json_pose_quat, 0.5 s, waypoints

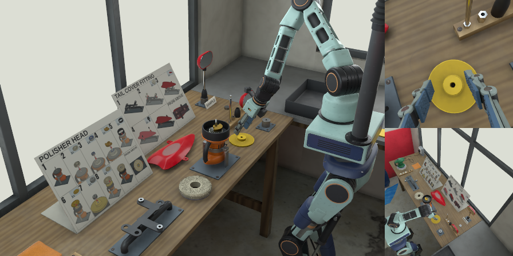R 443 -25 72, 43 -8 -90, -18 -98 0, 59. Base. Camera -304 1548 1093, 47 -72 -51, -84 -54 -1
{"arm": {"position": [0.443, -0.025, 0.072], "rotation": [0.022, 0.970, -0.087, 0.225], "gripper": 0.059}, "base": [0.000, 0.000, 0.000]}

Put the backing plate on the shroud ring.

{"arm": {"position": [0.441, -0.027, 0.035], "rotation": [0.022, 0.970, -0.087, 0.224]}}
